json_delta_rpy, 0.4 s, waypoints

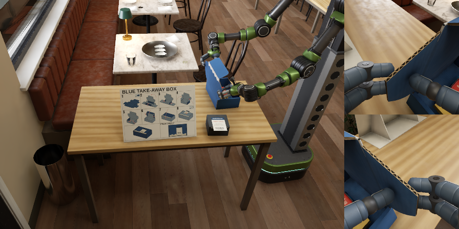R 681 -154 169, 64 59 -48, 67 -74 -2, 16, tips 0 -17 130, 12 15 130, -12 16 131. L 682 148 170, 64 -59 -48, -67 -74 2, 17, tips 0 17 129, 12 -17 131, -12 -17 131. Base. Camera 1271 1470 1173, -17 -74 -65, -98 20 3

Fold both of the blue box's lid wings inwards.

{"right": {"position": {"x": 0.5, "y": -0.1, "z": -0.3}, "grip": 0.12, "thumb": {"thumb_x": 0.0, "thumb_y": -1.8, "thumb_z": -0.2}, "index": {"index_x": 0.0, "index_y": -7.8, "index_z": 0.0}, "middle": {"middle_x": 0.0, "middle_y": 1.7, "middle_z": -0.3}}, "left": {"position": {"x": 0.0, "y": -0.1, "z": -0.1}, "grip": 0.10, "thumb": {"thumb_x": 0.0, "thumb_y": -0.6, "thumb_z": 0.5}, "index": {"index_x": 0.0, "index_y": 7.9, "index_z": 0.0}, "middle": {"middle_x": 0.0, "middle_y": -0.2, "middle_z": 0.3}}, "base": {"forward": 0.0, "left": 0.2, "turn_left": 0.0}}
